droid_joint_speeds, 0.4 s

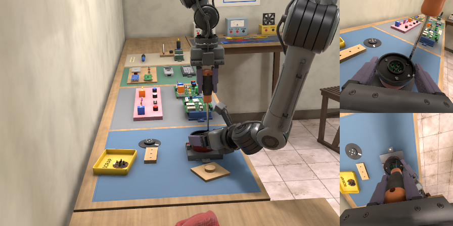R joints 65 10 -104 95 -73 -25 87, 330 7 200, -1 2 -100, -100 5 1, 33. L joints 28 25 -116 58 43 21 -124, 343 37 57, 43 -85 -31, -89 -45 0, 81. Torso joints 669. Base. Camera 505 1181 544, -5 -94 -33, -100 7 -4

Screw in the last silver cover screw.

[-0.09, 0.03, 0.11, 0.02, -0.09, -0.12, 1.93, 0.79, 0.00, 0.00, 0.00, 0.00, 0.00, 0.00, 0.00, 0.24, -0.001, 0.000, 0.000, 0.000]
